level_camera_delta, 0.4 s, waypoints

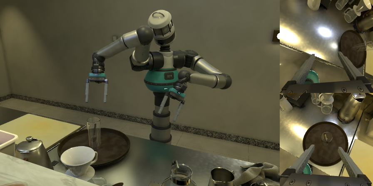R -217 390 1077, -2 87 -49, -100 0 3, 80. L 145 466 1069, -41 80 -44, -88 -47 -4, 77. Camera 629, 0 31 95, 100 -1 0

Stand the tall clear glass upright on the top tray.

done
